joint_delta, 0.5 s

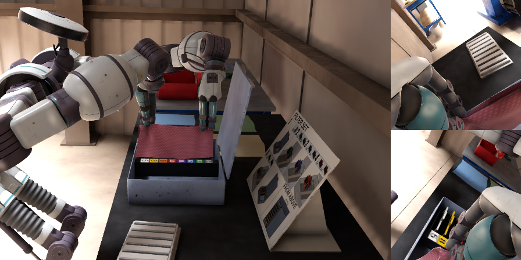R joints 144 83 -84 119 133 -87 -47, 498 -342 1091, 0 -1 -100, 0 100 -1, 0, tips 20 57 150, 31 67 154, 6 68 153. L joints 134 -1 -77 72 106 -69 -17, 685 -348 1088, -1 1 -100, 2 100 0, 0, tips 22 -53 150, 32 -70 154, 6 -68 152. Torso joints 306. Base. Camera 593 -1654 1535, 4 94 -34, 100 -3 3

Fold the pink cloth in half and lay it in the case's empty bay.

R511528473476495474451500t505523489i498481491m501494497 L540460426452563559476500t503477489i498519492m500505498 T498 B500500500
